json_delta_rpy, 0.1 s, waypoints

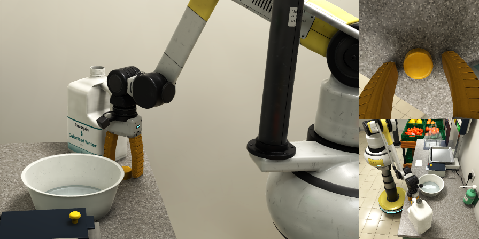R 487 405 13, 0 0 -100, 63 78 0, 72. Camera -914 561 671, 92 -20 -33, -20 -98 5

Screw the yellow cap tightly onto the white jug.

{"arm": {"position": {"x": 0.0, "y": 0.0, "z": 0.5}, "rotation": {"roll": -0.5, "pitch": 0.2, "yaw": -0.8}, "grip": 0.29}}
